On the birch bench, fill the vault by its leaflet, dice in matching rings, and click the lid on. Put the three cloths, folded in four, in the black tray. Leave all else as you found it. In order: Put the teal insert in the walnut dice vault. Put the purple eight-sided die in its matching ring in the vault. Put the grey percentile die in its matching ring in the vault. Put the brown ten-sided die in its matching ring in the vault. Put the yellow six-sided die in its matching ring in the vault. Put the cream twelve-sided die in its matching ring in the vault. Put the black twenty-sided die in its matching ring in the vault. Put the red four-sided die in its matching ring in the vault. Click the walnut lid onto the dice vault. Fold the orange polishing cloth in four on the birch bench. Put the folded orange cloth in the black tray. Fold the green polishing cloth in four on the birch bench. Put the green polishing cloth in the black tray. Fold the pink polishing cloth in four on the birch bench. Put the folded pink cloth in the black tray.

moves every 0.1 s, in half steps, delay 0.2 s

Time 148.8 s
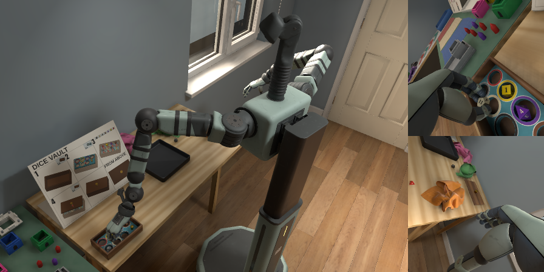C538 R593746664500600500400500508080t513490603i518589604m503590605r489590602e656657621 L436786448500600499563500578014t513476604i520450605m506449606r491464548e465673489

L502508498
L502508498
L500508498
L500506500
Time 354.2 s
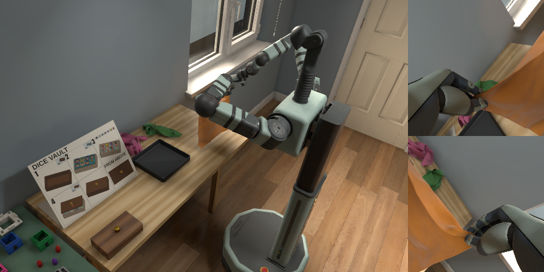C538 R550733649492600504412491546000t514536603i517548605m503546605r489543602e632648652 L516732601497599509572509431000t513465605i521458606m502463605r491464547e517673519

R482526510 L485526510497500502500e496510515
R482524513 L482524513e492520513
R482524513 L482526513
R480524514 L480524514
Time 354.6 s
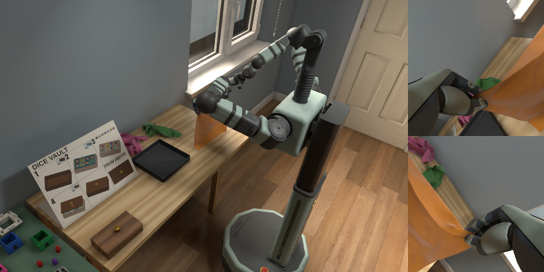C538 R547739651493600504411492546000t514536603i517548605m503546605r489543602e627651654 L512738603494600506573509432000t513465605i521458606m502463605r491464547e517672522

R480522514 L480522514
R482522513 L480524514
R482524513 L482524513
R480524514 L482524513
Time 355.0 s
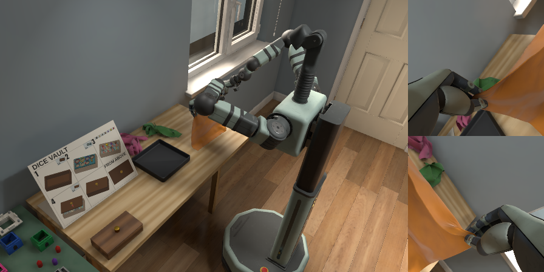C538 R542744655493600504411492546000t514536603i517548605m503546605r489543602e622655656 L508744606494600506572509432000t513465605i521458606m502463605r491464547e516676525

R480522514 L480524514
R480522514500502500500 L480522514
R480524514 L482522513
R480524514 L482524513
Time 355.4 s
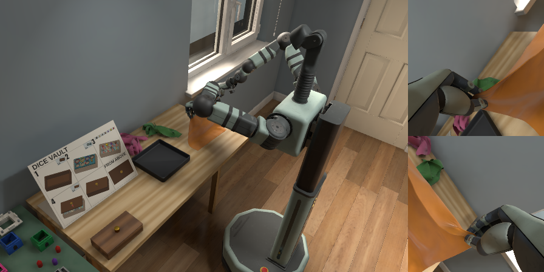C538 R538749658493600504411492545000t514536603i517548605m503546605r489543602e618659657 L503749609494600506572509432000t513465605i521458606m502463605r491464547e515680527

R482524513 L480524514
R482524513 L480522514
R483524514 L482524513
R483524514 L482526513
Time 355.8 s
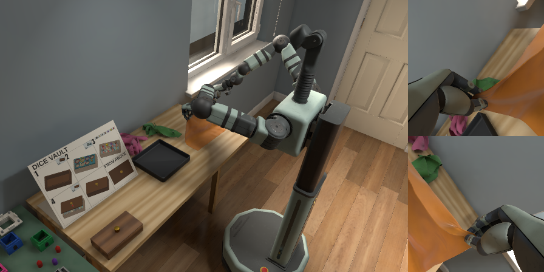C538 R533755661493600504412492546000t514536603i517548605m503546605r489543602e613663658 L499755613494600506572509432000t513465605i521458606m502463605r491464547e514683529

R482524513 L482524513
R482526513 L482524513
R482526513 L482524513
R482524513 L482526513e499526513
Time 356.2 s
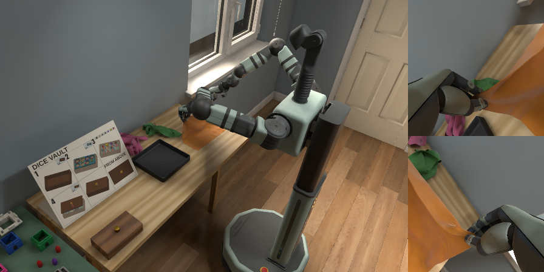C538 R529760664493600504412492546000t514536603i517548605m503546605r489543602e609668658 L494760616494600506572509432000t513465605i521458606m502463605r491464547e514687532

R482524513 L482524513e499528513
R482526513 L482524513
R485526513 L484524511
R488518511 L487518509
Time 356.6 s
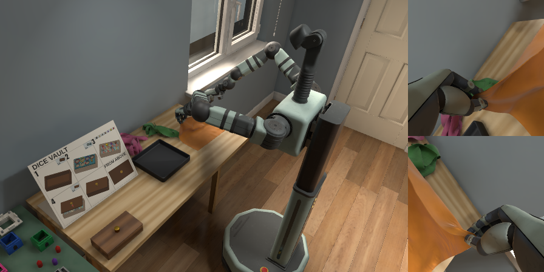C538 R525766667493600504411491546000t514536603i517548605m503546605r489543602e605673658 L490766619494600506572509432000t513465605i521458606m502463605r491464547e514691535

R493512507 L491512504
R497506502 L497504502
hold
L502498499
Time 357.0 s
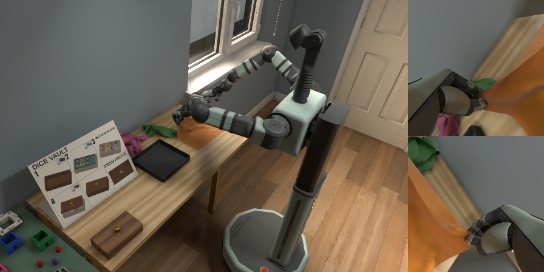C538 R522771670493600504411492546000t514536603i517548605m503546605r489543602e602677658 L487770621494600506572509432000t513465605i521458606m502463605r491464547e514694538

hold
hold
hold
R510498493500502503500 L511500492501500502500
R522498487500504503500 L521500485505500504500
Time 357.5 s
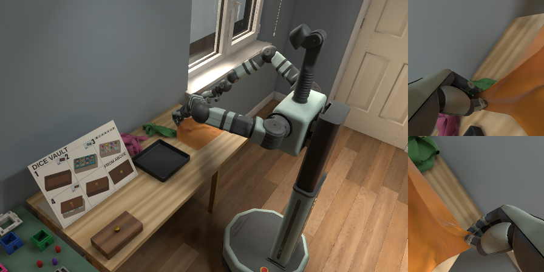C538 R522771670493600505411491546000t514536603i517548605m503546605r489543602e601678658 L487771621494600506572509432000t513465605i521458606m502463605r491464547e514695538

R534500479502506503500 L531502481506500505500
R540502477503506505500 L534504476505500507500
R543504475502506506500e515500511 L539508475505500507500
R542508476501506504500e512504511 L539512475507500507500
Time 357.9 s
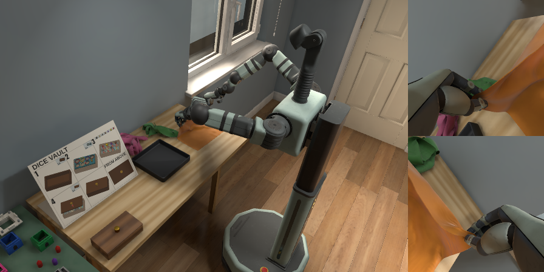C538 R526771667490599506413489548000t514536603i517548605m503546605r489543602e603676659 L491771618491599509572513432000t513465605i521458606m502463605r491464547e513694535

R539512475502506503500e507506507 L537516476507500507500
R539514475503504505500e503506505 L536516478507500507500
R539516475503504505500e501508504 L536518478505500507500
R538520478503504505500 L537520476506500508500
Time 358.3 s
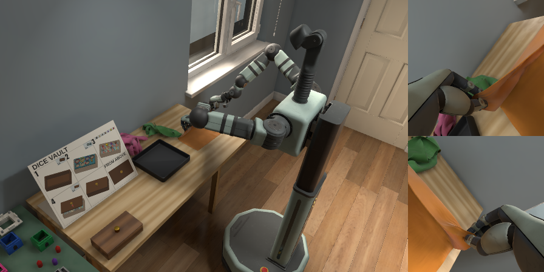C538 R534773662487599508416485552000t514536603i517548605m503546605r489543602e606676661 L498774614486598514571520433000t513465605i521458606m502463605r491464547e512696530

R536522478502504503500 L536524478507500507500
R536524478502504503500 L534526479507500507500
R534526476503502505500 L532526480507500507500
R534526479503504505500 L531526481507500507500e500520497
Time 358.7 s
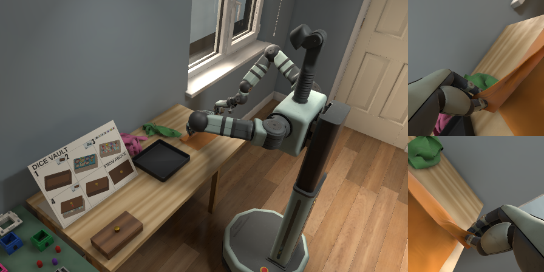C538 R542778657484598510418481554000t514536603i517548605m503546605r489543602e606678662 L506779609481596519570527434000t513465605i521458606m502463605r491464547e511699528

R532530480503504505500 L531528481507500507500e502514506
R528530480505504507500 L529530482507500507500e504506519
R523524484503504505500 L522524487506502508500e507498527
R515516490 L516516489505500507500e505494528
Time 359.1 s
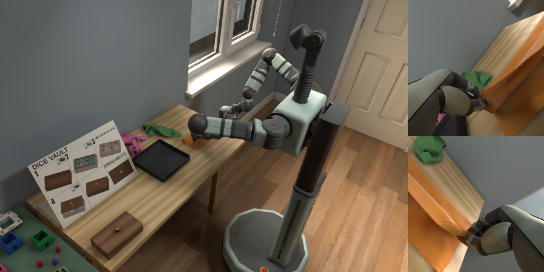C538 R549784653481597513420477555000t514536603i517548605m503546605r489543602e604683662 L512785605476594523569534436000t513465605i521458605m502463605r491464547e511703528

R508508494
R505502497
hold
L502500499
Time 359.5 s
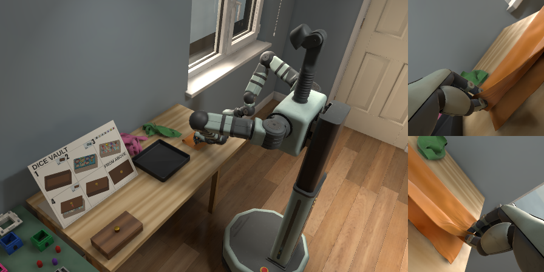C538 R551787651479597515421475556000t514536603i517548605m503546605r489543602e602687662 L514788604472593526568538437000t513465605i521458605m502463605r491464547e512702533

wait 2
R502498499501500502500
hold
R502502499 L500502497
R500506497 L500504497
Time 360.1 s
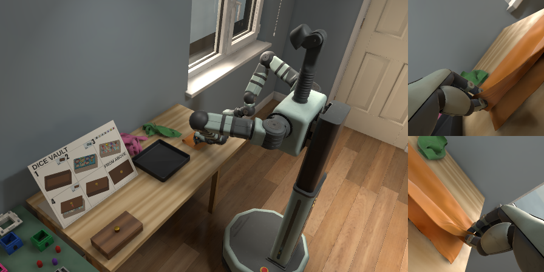C538 R551787651479597515421474556000t514536603i517548605m503546605r489543602e602687662 L514788604472593526568538437000t513465605i521458605m502463605r491464547e512702533

R500508497 L500506500
R499508498 L500510500500502500500
R499510498 L502512499
R499510496 L502508499
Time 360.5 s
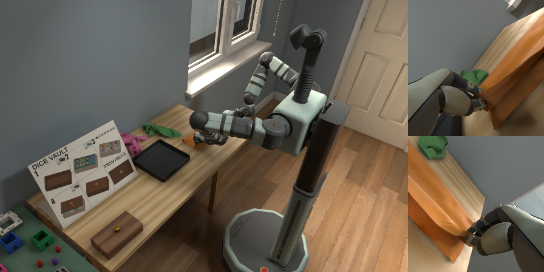C538 R551789651479597515421474556000t514536603i517548605m503546605r489543602e601689662 L514789604472593526568538437000t513465605i521458605m502463605r491464547e513702534

R501510494 L500510497
R501510494 L500510497
R500510497 L502510499
R500508500 L502508499
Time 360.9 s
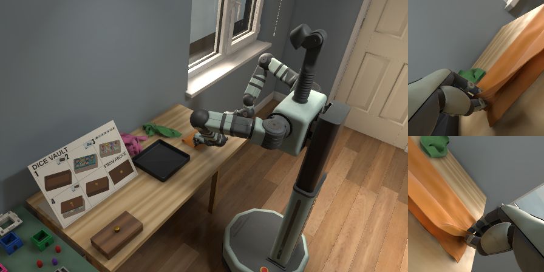C538 R551791651479597515421474556000t514536603i517548605m503546605r489543602e600690661 L514791603473593526567538436000t513465605i521458605m502463605r491464547e513702536

R502506499 L502506499
hold
L500502497
hold
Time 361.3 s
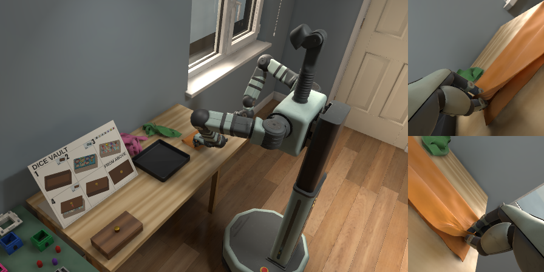C538 R551793651478597515421474556000t514536603i517548605m503546605r489543602e599692661 L514793604473593526567538436000t513465605i521458606m502463605r491464547e514703537

hold
R499496498
R496490501 L498494501
R493484505 L493486505
R490476510 L487476509
R486468512e515480507 L484470511
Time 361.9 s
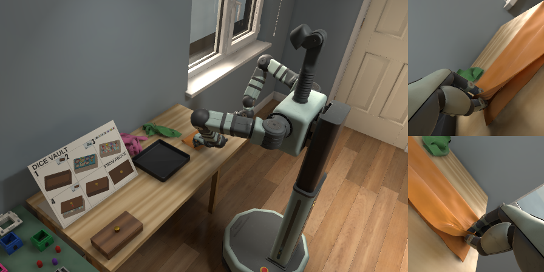C538 R550792651479597515421474556000t514536603i517548605m503546605r489543602e599691661 L514793604473593526567538436000t513465605i521458605m502463605r491464547e513703537

R484464511 L483466514
R484464511 L483466514
R485466513 L482464515
R485466513 L482466515499500498500
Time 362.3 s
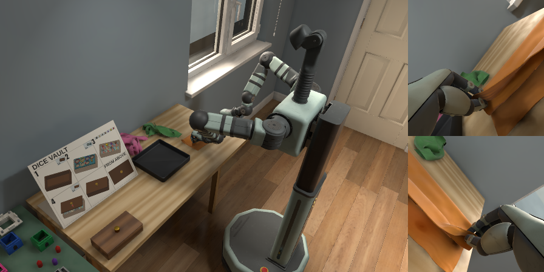C538 R547787653479597515421474556000t514536603i517548605m503546605r489543602e602687662 L510787606473593526567538436000t513465605i521458605m502463605r491464547e512702532

R485466513 L482466513
R485466513 L485466513
R485466513 L483466514
R485466513 L482466515
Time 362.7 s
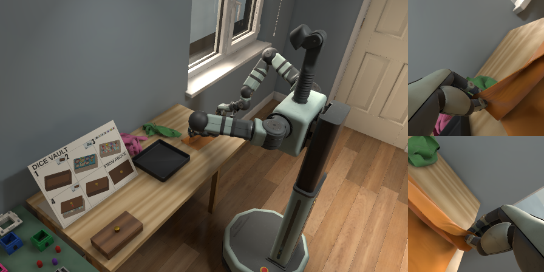C538 R543780656479597515421474556000t514536603i517548605m503546605r489543602e604682662 L506780610473593525567537436000t513465605i521458605m502463605r491464547e512700529

R485466513 L483466514
R484466511 L483466514
R484466511 L483466514e500492500
R485466513 L483466514
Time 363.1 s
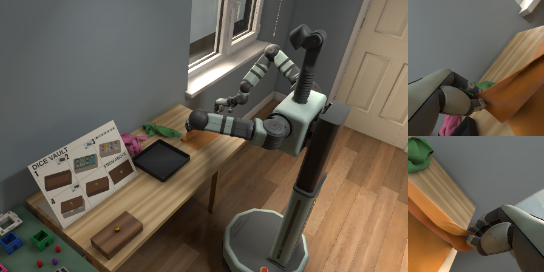C538 R540773659479597515421474556000t514536603i517548605m503546605r489543602e606677661 L502773613473593525567537436000t513465605i521458605m502463605r491464547e512697528

R485466513 L485466513
R485468513 L483468514
R485478513 L483480514
R483492514 L483492514
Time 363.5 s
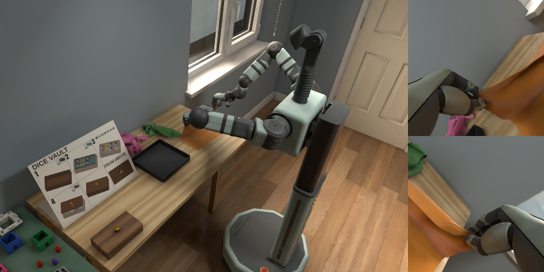C538 R536766662479597515421474556000t514536603i517548605m503546605r489543602e608672660 L498766616473593525567537436000t513465605i521458605m502463605r491464547e512694528

R483510514 L482510515
R483524514 L482524515
R483530514 L482530515
R483530514 L484530516
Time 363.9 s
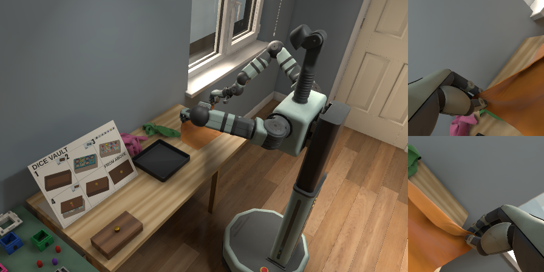C538 R532764665479597515421474556000t514536603i517548605m503546605r489543602e608672660 L494765619473593525567537436000t513465605i521458605m502463605r491464547e512693530

R486530512 L488530511
R491530509 L495528506
R502528499 L505528497
R512526489 L515526487
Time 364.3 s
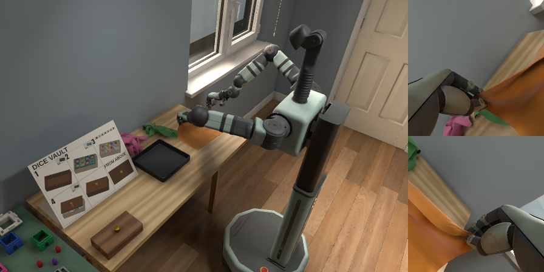C538 R528771669479597515421474556000t514536603i517548605m503546605r489543602e605678660 L490772623473593525567537436000t513465605i521458605m502463605r491464547e513697534

R520526483 L523526481e497522492
R522526482e497522507 L524526478e498522494
R523526481 L522528479
R523526481 L522528482
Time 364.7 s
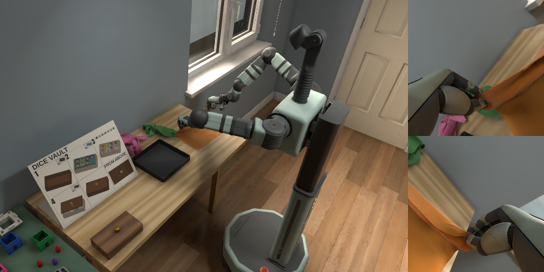C538 R530777668479597515421474556000t514536603i517548605m503546605r489543602e603681661 L492778621473593525567537436000t513465605i521458605m502463605r491464547e513700534

R523526481 L525528483
R522528479 L523528481
R523526481 L523526481
R523526481500502500500 L524526478
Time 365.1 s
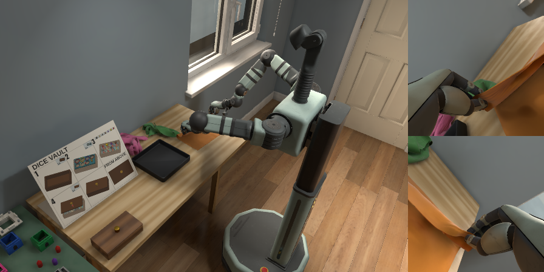C538 R534783664479597515421474556000t514536603i517548605m503546605r489543602e603685662 L497784617473593525567537436000t513465605i521458605m502463605r491464547e512703533

R523526481 L524526478
R523526481 L525526480
R525520480 L525520480
R526514477 L527512479
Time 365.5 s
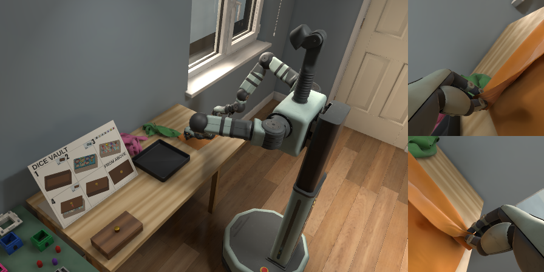C538 R539789660479597515422474557000t514536603i517548605m503546605r489543602e601689662 L502790613473593525567537436000t513465605i521458605m502463605r491464547e513705533

R523506481 L525506483
R517500486 L518500487
R510500493 L510500490
L504498495
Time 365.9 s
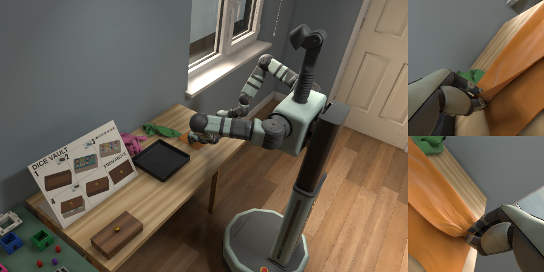C538 R544792656479597515422474556000t514536603i517548605m503546605r489543602e601692662 L507793609473593526568537436000t513465605i521458605m502463605r491464547e513706534

hold
hold
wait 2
R505498497 L503500498
R507498493 L507500495
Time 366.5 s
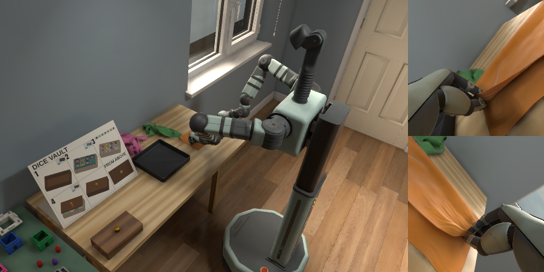C538 R545793655479597515422474556000t514536603i517548605m503546605r489543602e601692662 L508793608473593525567537436000t513465605i521458605m502463605r491464547e513706534

R509498491 L511500492
R513500491 L514498488
R515500490500498500500 L514498488501500502500
R514500488 L514500488
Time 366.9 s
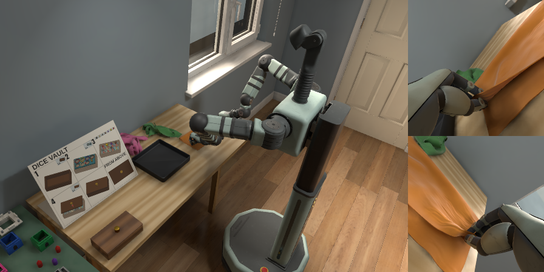C538 R546792654479597515422474556000t514536603i517548605m503546605r489543602e601692662 L509793607474593525567537436000t513465605i521458605m502463605r491464547e513706534

R512500489 L514500488
R512500489 L512500489
R511500492 L510500490
R508500494 L507500493
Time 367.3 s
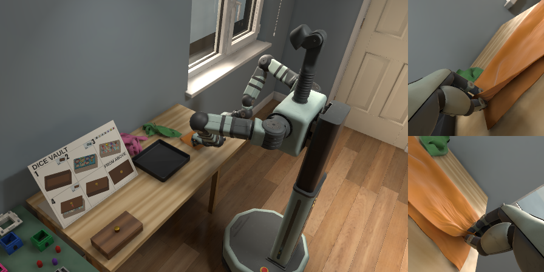C538 R549793652479597515421474556000t514536603i517548605m503546605r489543602e601692662 L512793605473593526567537436000t513465605i521458605m502463605r491464547e513705535

R505500497502500499500
hold
hold
hold
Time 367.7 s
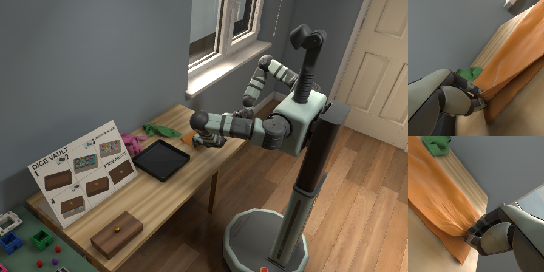C538 R550793651479597515421474555000t514536603i517548605m503546605r489543602e601693662 L513793604473593526567537436000t513465605i521458605m502463605r491464547e513705535

hold
Rt500509497i500492497m501497499r500501500 Lt501487495i497508497m502505497r500500501
Rt500499500i501499499m501503500r500507500 Lt500498498i499498499m503495499r500501504
Rt499488501i501508500m500510500r500511500 Lt500511499i499488500m502484500r500502506
Rt499484502i500511500m500511500r500514500 Lt498516500i499485500m500481500r500500506
Rt499486502m500509501 Lt498517500i499485499m500481500r500501505
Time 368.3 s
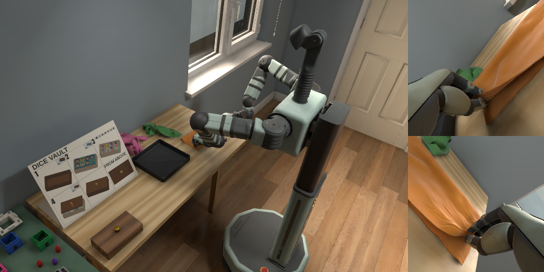C538 R550793651479597515421474556000t514536603i517548605m504548605r489544602e601693662 L513793604473593526567537436000t514464605i522457606m505461605r491464548e513705535

Rr500506500 Lt499509500i499492500m500491500
Lt500503500m500497500
Rt500499500
Li500501500m500501500
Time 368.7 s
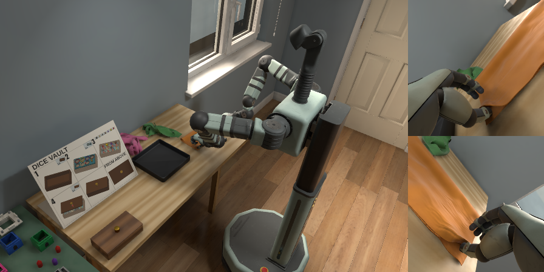C538 R550793651479597515421474556025t513520605i517559605m504559606r489558602e601693662 L513793604473593526567537436027t513480604i520441605m505440605r491466555e513705535

Lt500499500
R502492499 L503494498
R500482497 L503486498e496504483
R502470496e515484507 L505476497e491500477
R502462496498498501500e521476509 L505468494
R499460496497494500500 L503462493
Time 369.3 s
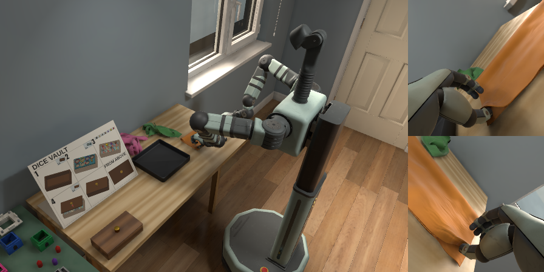C538 R550791651479597515421474556027t513520605i517559605m504559606r489559602e602692663 L513792604473593526567537436026t513480604i520441605m505441605r491466555e513705534

R494462495498490497500 L500462490497504500500
R493468493498486494500 L497466485496508498500
R491472494498484494500 L493468480498510497500
R491472494497484495500 L493468480497510495500
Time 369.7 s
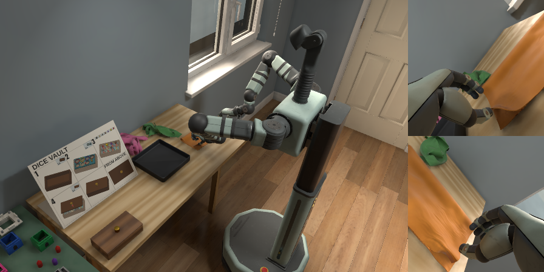C538 R549784650479597513419476553027t513520605i517559605m504559606r489559602e605686664 L513785603473593525567537435026t513480604i520441605m505441605r491466555e511702527

R491472494497484495500 L493468480495512496500
R493474493497486495500 L495472482495510496500
R494480495498490497500 L495480486498508497500
R498488497499494498500 L499488491499506498500
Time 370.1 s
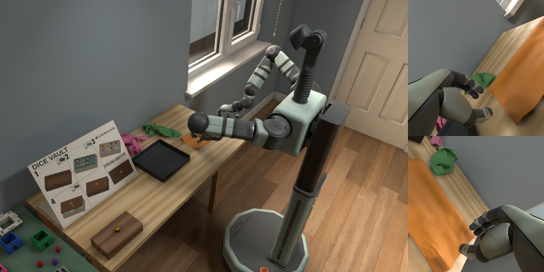C538 R547778649482598509412480544027t513520605i517559605m504559606r489559602e609679664 L512778599478594525562533429026t513480604i520441605m505441605r491466555e511695519

L499494496
hold
hold
hold
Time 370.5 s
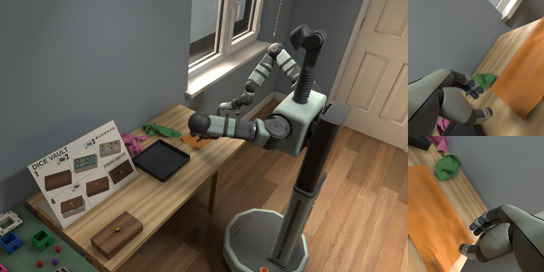C538 R546775648484598507410482539027t513520605i517559605m504559606r489559602e611676664 L511776597480595524559531426026t513480604i520441605m505441605r491466555e511692515

R497498495500494500500t500499500i500501501m500501500r500502500 L497496492499502498500t500502500i500498500m500498500
R490498490500488497500t500495500i500504501m500505500r500505500 L492494486497508500500t500506500i500494500m500494500
R484496484500484497500t500492500i500508500m500508500r500508500 L486490480497512500500t500509500i500491500m500492500
R478496479500480497500r500507500 L484488477497514500500
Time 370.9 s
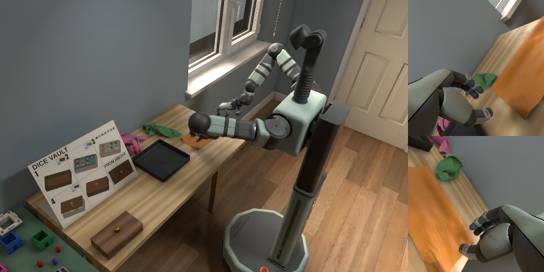C538 R546776648484599506409483537028t513519605i517560606m504560606r489560602e611676664 L510775596481595524559531425028t513481604i520440605m505440605r491466555e511692514

R477496477500478497500t500495500 L482486474498516497500
R478498479499476496500 L482488474496516498500i500499500
R478498479499476496500 L482488474496516498500m500499500
R478498479499478496500 L483486475496516498500
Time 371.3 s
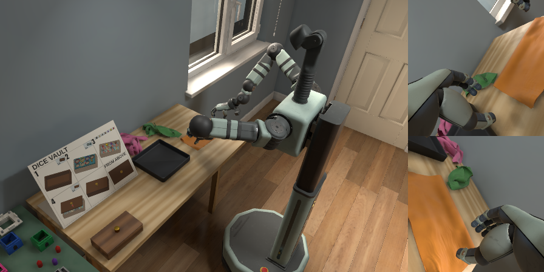C538 R541775644486599504404485523043t513512605i517567605m504567606r489568602e610676663 L507773591485596524550528418044t513489604i520432605m505433605r491466555e513689506

R478496479499478496500 L483488475496516498500
R478496479500476497500 L483488475496516498500
R478498479500476497500 L482488474496514498500
R478498479499478496500 L483486475496514498500
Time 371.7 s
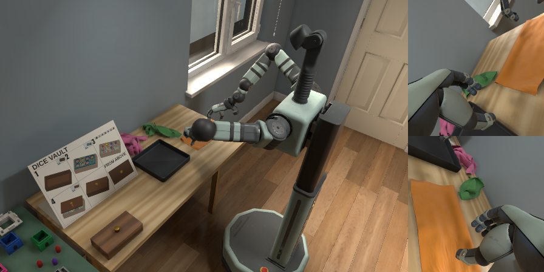C538 R536775639489599502401489506044t513511605i517568605m504567606r489568602e607676661 L503771586489597523541525412044t513489604i520432605m505432605r491466555e515687497

R478496479499478496500 L483488475496516498500
R479496481500478497500 L484488477496516498500
R479498481500478497500 L482488478496516498500
R478500479499478496500 L485490482494516499500
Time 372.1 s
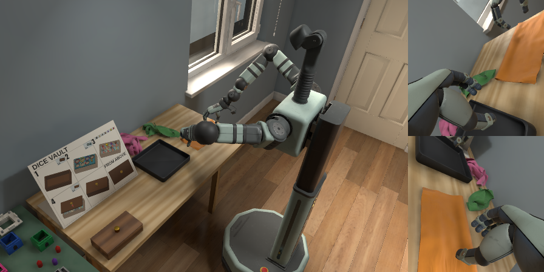C538 R530775635492600500401492489044t513511605i517568605m504567606r489568602e604676659 L499768581493597521531522407044t513489604i520432605m505432605r491466555e517685491

R478502479499478496500 L486492483496516501500
R478504479500478497500 L487492485497516500500
R477506477500476497500 L488494486497516500500
R476506476502476499500 L488492486496516501500
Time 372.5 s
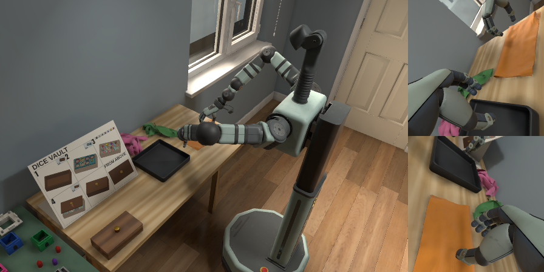C538 R525775630495600499404495473044t513511605i517568605m504567606r489568602e599677656 L495767577496598519519520404044t513489604i520432605m505432605r491466555e519684489

R476508476502478499500 L489492488496516501500
R477508474502478499500 L489494488496516501500
R478508476502478496500 L489496488494514499500e496502508
R478510476502478496500 L489494488494514499500e496502508
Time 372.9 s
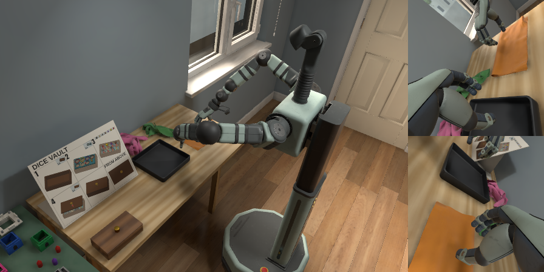C538 R520777625497600500410497457044t513511605i517568605m504567606r489568602e594680652 L492766574498599517508517402044t513489604i520432605m505432605r491466555e519682489

R476510476502476499500 L488494486497516500500e495498513
R476510476502476499500 L488494489497516500500e496494515
R477508477500478497500 L488494489496516501500
R478510476500478497500 L489494488496516501500
